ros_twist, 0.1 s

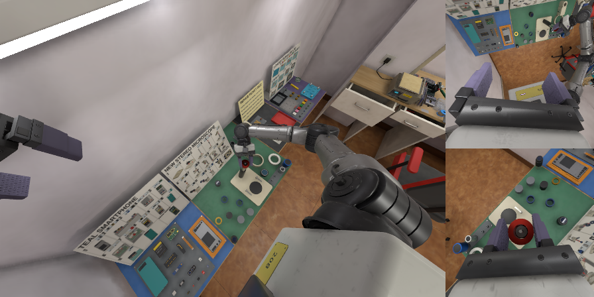R 307 -336 246, -60 48 -64, 62 78 0, 44. L 460 83 753, -16 -22 -96, -26 -93 26, 94. Base. Camera 203 -47 971, 31 -34 -89, -74 -68 0

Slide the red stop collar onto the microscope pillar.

right_twist: {linear: {x: 0.002, y: -0.005, z: -0.104}, angular: {x: 0.00, y: 0.00, z: 0.00}}
right_gripper: {position: 0.032}
left_twist: {linear: {x: 0.000, y: 0.000, z: 0.000}, angular: {x: 0.00, y: 0.00, z: 0.00}}
left_gripper: {position: 0.094}
cmd_vel: {linear: {x: 0.000, y: 0.000}, angular: {z: 0.00}}
